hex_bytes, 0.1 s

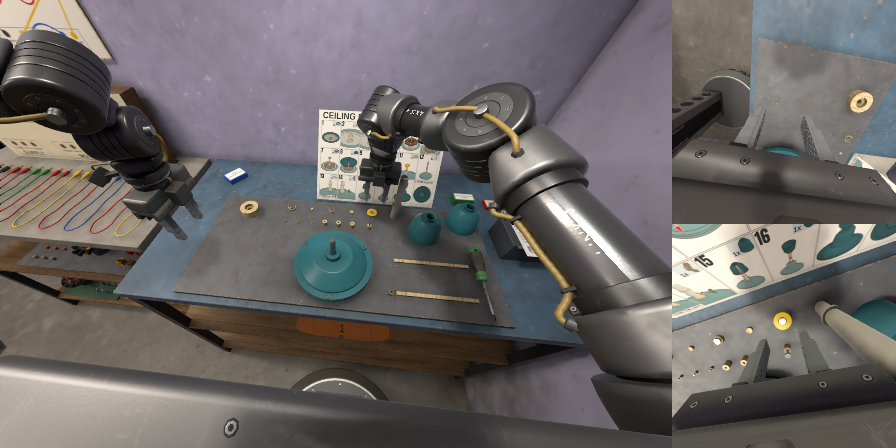R 125 485 520, 0 100 -1, 98 0 -19, 42. L -325 379 318, 0 100 0, 17 0 99, 50. Base. Head 6 50. Camera 587, 0 77 64, 100 0 0

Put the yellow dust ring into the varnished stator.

8027F78878008008009D58008008008008008008B9800800800800800
